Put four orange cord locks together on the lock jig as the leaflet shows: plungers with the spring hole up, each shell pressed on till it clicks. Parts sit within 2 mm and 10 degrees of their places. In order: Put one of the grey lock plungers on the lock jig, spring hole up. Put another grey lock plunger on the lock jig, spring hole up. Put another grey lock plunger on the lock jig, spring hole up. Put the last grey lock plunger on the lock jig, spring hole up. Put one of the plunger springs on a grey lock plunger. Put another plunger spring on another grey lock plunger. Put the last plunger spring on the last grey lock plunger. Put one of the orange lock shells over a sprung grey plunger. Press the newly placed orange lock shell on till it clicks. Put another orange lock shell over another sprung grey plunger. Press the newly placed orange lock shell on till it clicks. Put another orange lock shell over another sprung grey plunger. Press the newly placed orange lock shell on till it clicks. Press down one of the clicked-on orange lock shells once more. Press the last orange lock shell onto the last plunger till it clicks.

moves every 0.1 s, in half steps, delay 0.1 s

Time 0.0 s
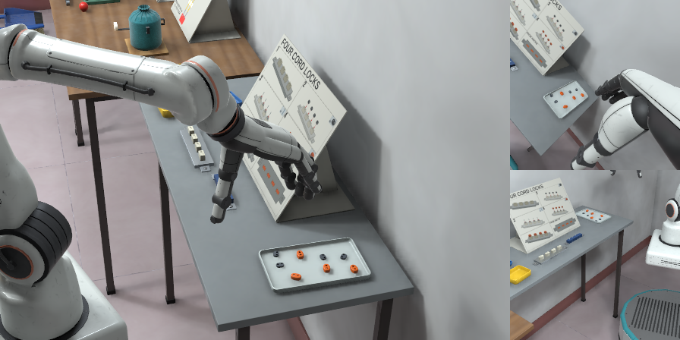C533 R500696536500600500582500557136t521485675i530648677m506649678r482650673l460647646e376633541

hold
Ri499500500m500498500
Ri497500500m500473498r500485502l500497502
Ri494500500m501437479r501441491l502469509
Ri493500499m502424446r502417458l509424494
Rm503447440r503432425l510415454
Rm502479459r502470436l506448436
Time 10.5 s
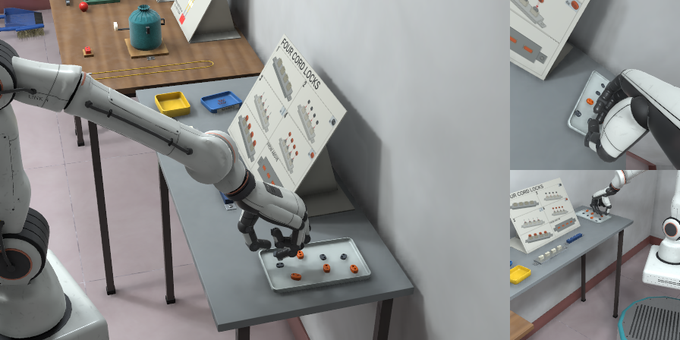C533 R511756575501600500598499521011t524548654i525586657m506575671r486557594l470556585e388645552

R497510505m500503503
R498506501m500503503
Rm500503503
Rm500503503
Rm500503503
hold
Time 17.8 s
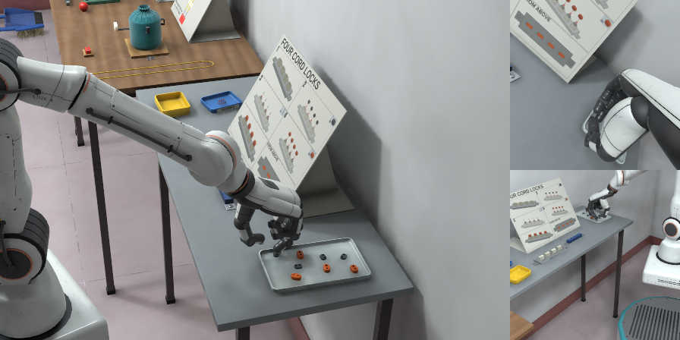C533 R508757583500600500590500543014t524548654i525586657m505581678r486557594l470556585e389645552

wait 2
R500500500498498501500
R500502500
R500502500500500500500
R500502500
R499502498
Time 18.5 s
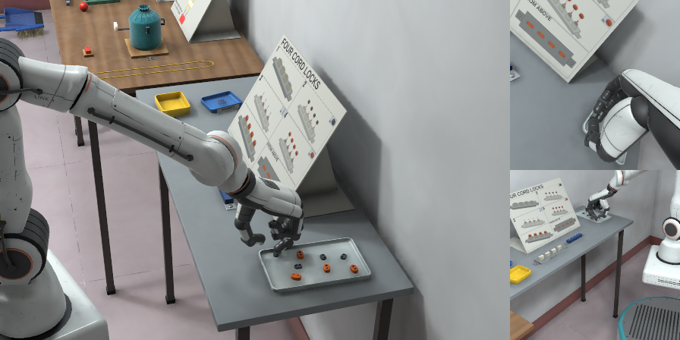C533 R508758583500600500590500544014t525548654i525586657m505581678r486557594l470556585e390645552

R497502499
R498502501
R500502500
R500502500
R500502500
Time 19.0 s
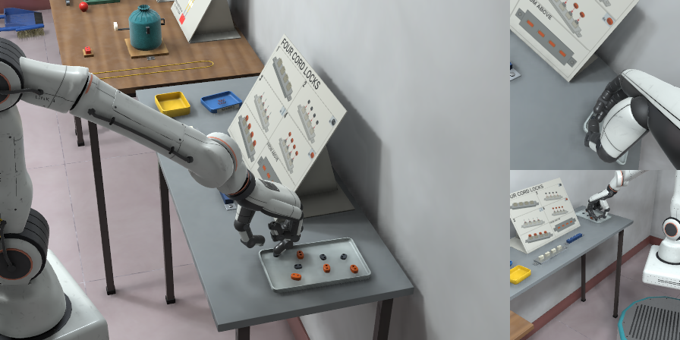C533 R508758583500600500590500544014t524548654i525586657m505580678r486557594l470556585e390645552

Rm501500499
R500498500m502501499
R499498498
Rm501501500
Rm500500501
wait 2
R498500501
R498502501
R501502496
R501502489
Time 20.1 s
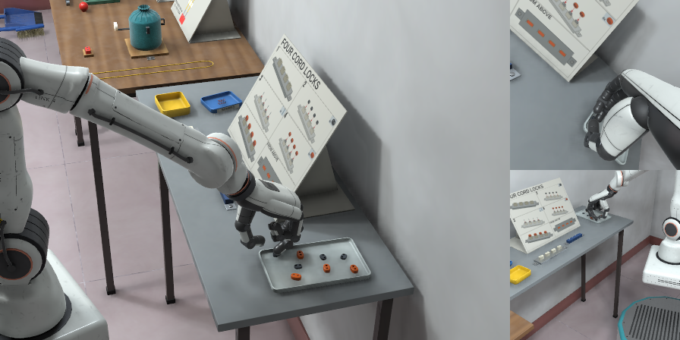C533 R508759583500600500590500544014t524548654i526586657m506580678r486557594l470556585e391645552

R503502482
R502502480m501502501
R503500478
R504500475m501503502
R504502475
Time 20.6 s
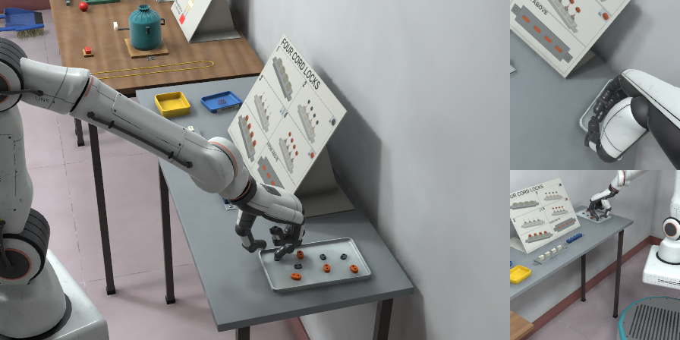C533 R509758579500600500590500544014t524548654i526586657m506581678r486557594l470556585e391645552

R503502476
R503502478m500502501
R503502478
R503502482m500501500
R501502485m500500499
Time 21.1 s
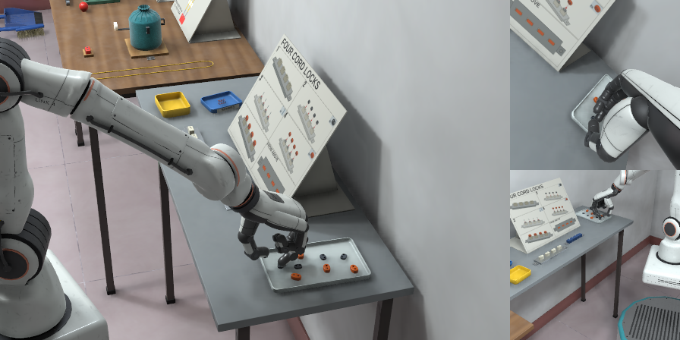C533 R510758573500600500590500544015t524548654i526586657m505581678r486557594l470556585e392645552

R501502491
Rm501500500
R499494498
R499488498m502501501
R500484500m501500501
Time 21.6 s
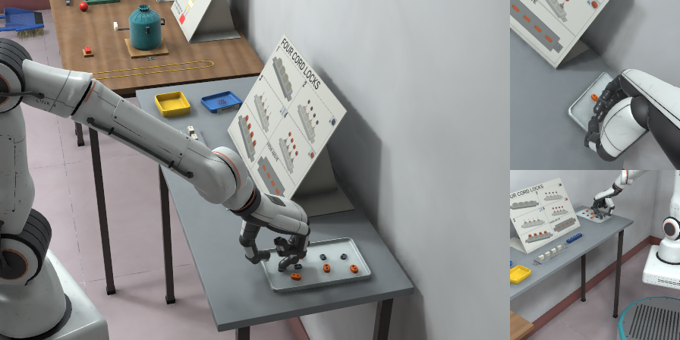C533 R510758571500600500590500544014t524548654i526586657m506581678r486557594l470556585e392645552

R498482501
Rm500499500
R500494500
hold
hold
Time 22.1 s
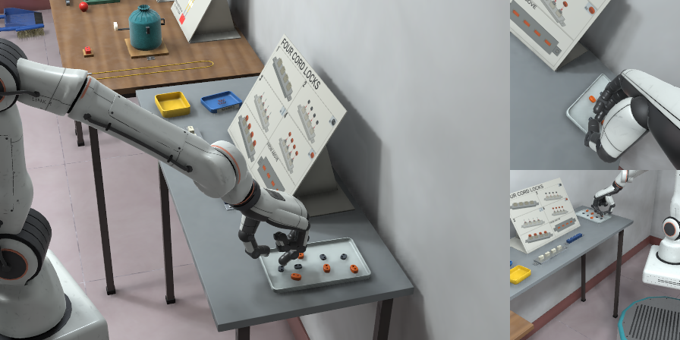C533 R510755571500600500590500544014t524548654i526586657m506581678r486557594l470556585e390645552

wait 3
R500498500
hold
hold
R500500500
hold
R500494500
R502482499
R511476503499490498500
R526478508500470500500
